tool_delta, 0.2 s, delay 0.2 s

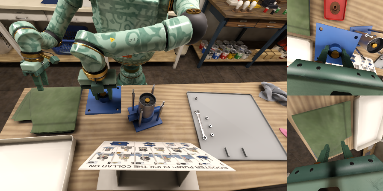R -413 489 387, -7 94 -33, 11 -33 -94, 38. L -119 423 296, 1 100 1, 100 -1 10, 39. Base. Camera 660, 6 81 59, 100 -8 0

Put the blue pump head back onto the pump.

R500500500 L500548440500500492461
